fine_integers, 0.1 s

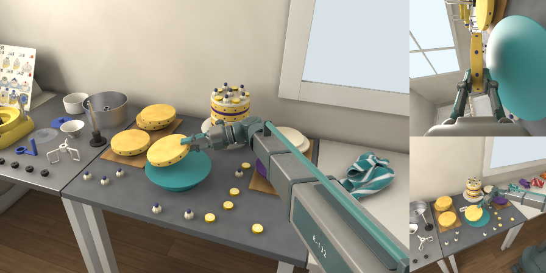R 596 -543 915, 91 33 -27, -25 -9 -96, 21. Base. Camera 240 240 1523, 29 -78 -56, -94 -34 -1
59569,-54320,91456,-15801,11062,-8420,2087,0,0,0

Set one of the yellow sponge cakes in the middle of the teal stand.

57582,-53815,91173,-15788,10903,-8424,1973,-14,-3,0
